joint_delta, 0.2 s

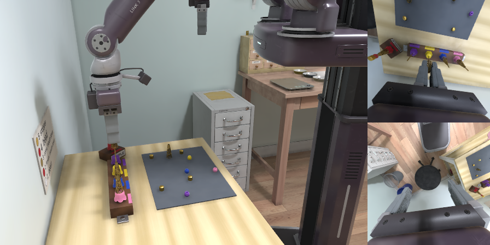R joints -11 7 6 134 0 33 11, 321 -138 331, 0 0 -100, 0 100 0, 94. L joints 17 45 48 44 0 43 2, 518 331 129, -1 0 -100, -34 94 0, 12. Torso joints 833. Base. Camera 285 980 431, 9 -92 -37, -100 -9 -2

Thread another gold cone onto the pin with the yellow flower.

L499539496482500481501498 B500500500
